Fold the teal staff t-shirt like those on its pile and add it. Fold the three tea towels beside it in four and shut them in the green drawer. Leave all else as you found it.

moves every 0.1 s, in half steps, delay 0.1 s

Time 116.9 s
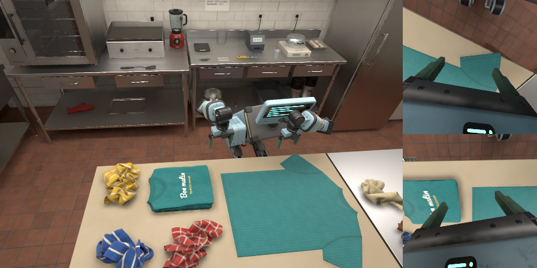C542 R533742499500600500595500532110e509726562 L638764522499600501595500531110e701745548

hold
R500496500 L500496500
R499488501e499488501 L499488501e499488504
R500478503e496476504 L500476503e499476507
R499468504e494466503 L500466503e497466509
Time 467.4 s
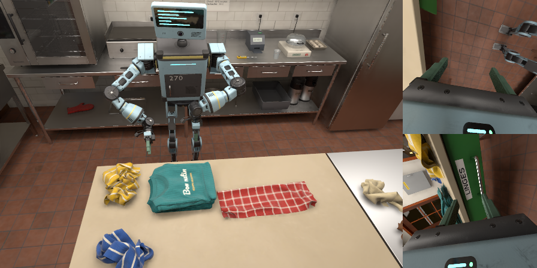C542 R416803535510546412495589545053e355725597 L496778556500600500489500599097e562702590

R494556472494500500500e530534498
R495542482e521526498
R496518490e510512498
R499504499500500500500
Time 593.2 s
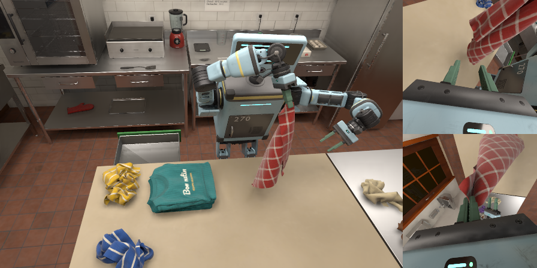C542 R589639449535584458490548587002e505630486 L650703457425564483449461577044e718688536

R503470500492504503500 L508556500474518516500
R503470500494502503500 L507562501474518516503
R504472501494502503500 L506566500474518516500
R504472501493502504500 L506568500474518516500
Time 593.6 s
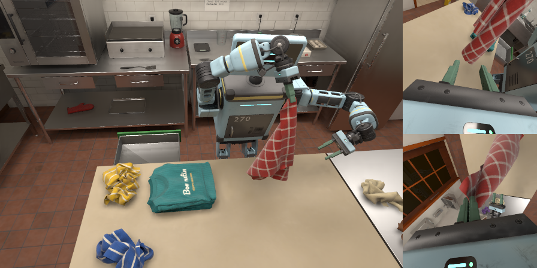C542 R590633449532582453491552585002e509628489 L652716458415550482465472589047e719694541

R504472501493502504500 L503570500475518515500e498516493
R503474500493504502500 L501570501475516515500
R503476500492504503500 L501570501475516515500
R503478500494502503500 L500570503478514512503
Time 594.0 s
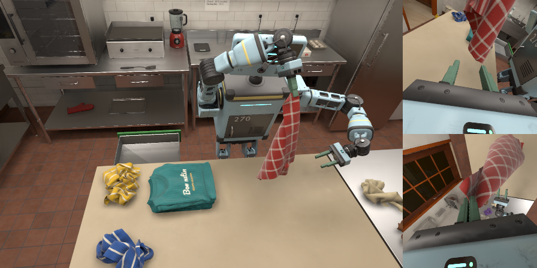C542 R591626449529580448491556582002e514625493 L653734458407534486481489598047e719700539

R506482500496502502500 L499556501482512510500
R503486500496502502500 L500542500487508507500
L500520500493504504500
R500498500 L500506500497502500500
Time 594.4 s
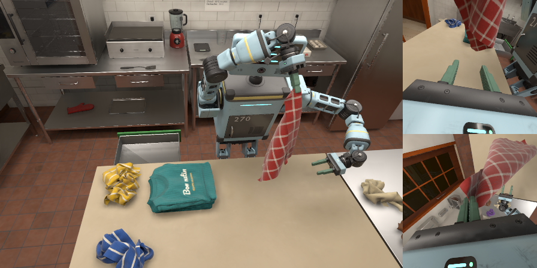C542 R591622449526579445491559580002e517624494 L653745458404526490489499599050e717704535

hold
hold
hold
hold
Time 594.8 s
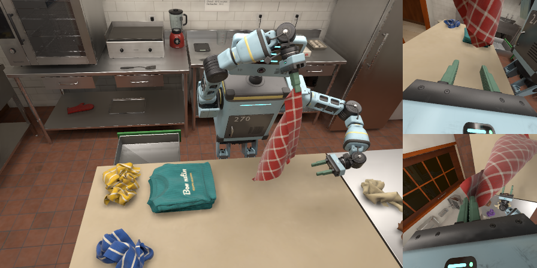C542 R591622449526579445491559580002e517624494 L653745458404526490490500599050e717705535

hold
hold
hold
hold
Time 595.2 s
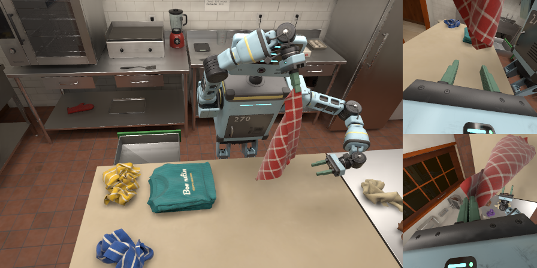C542 R591622449526579445491559580002e517624494 L653745458404526490490500599050e717704535

hold
hold
hold
hold
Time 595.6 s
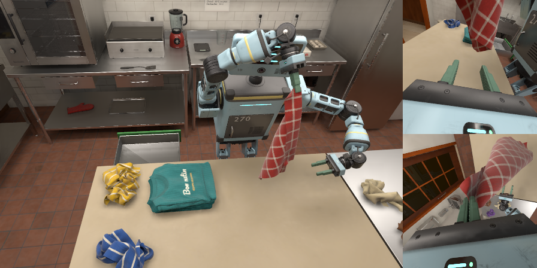C542 R591622449526579445491559580002e517624494 L653745458404526490490500599050e717704535

hold
hold
hold
hold
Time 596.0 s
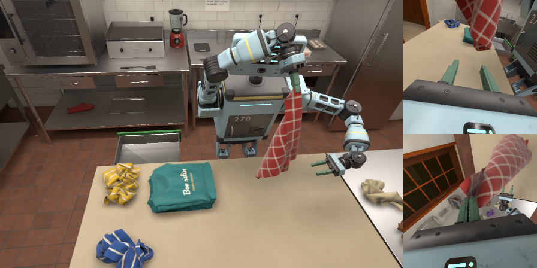C542 R591622449526579445491559580002e517624494 L653745458404526490490500599050e717704535

hold
hold
hold
hold
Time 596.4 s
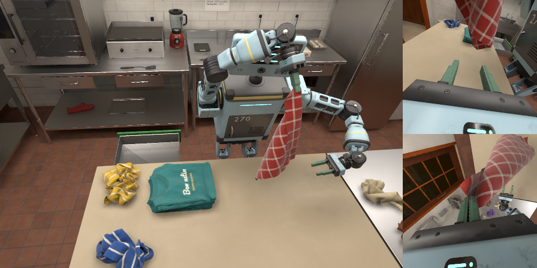C542 R591622449526579445491559580002e517624494 L653745458404526490490500599050e717704535

hold
hold
hold
hold
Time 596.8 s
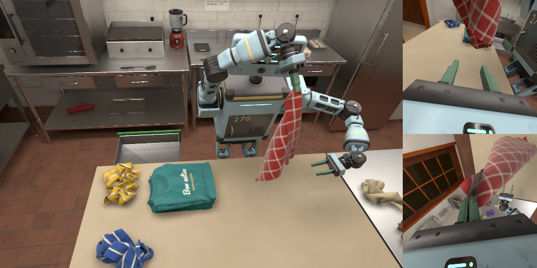C542 R591622449526579445491559580002e517624494 L653745458404526490490500599050e717704535

hold
hold
hold
hold
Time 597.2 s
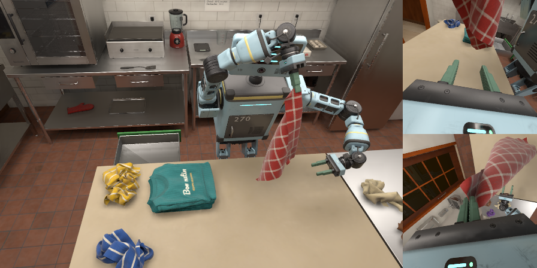C542 R591622449526579445491559580002e517624494 L653745458404526490490500599050e717704535

hold
hold
hold
hold
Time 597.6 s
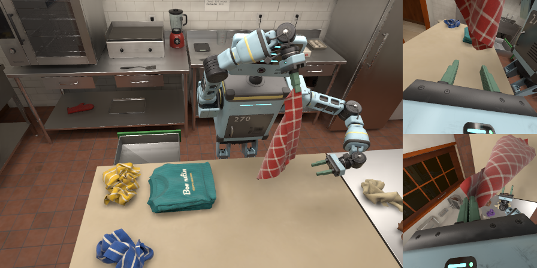C542 R591622449526579445491559580002e517624494 L653745458404526490490500599050e717704535

hold
hold
hold
hold
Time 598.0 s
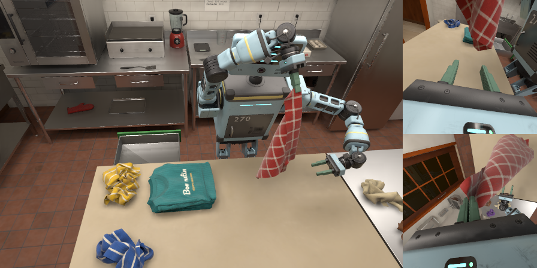C542 R591622449526579445491559580002e517624494 L653745458404526490490500599050e717704535

hold
hold
hold
hold
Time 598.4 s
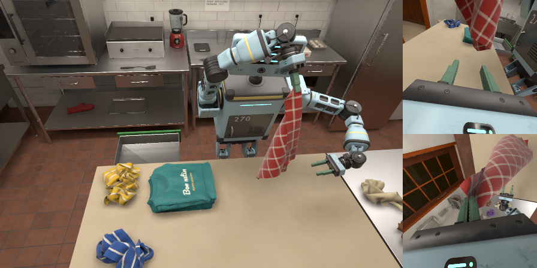C542 R591622449526579445491559580002e517624494 L653745458404526490490500599050e717704535

hold
hold
hold
hold
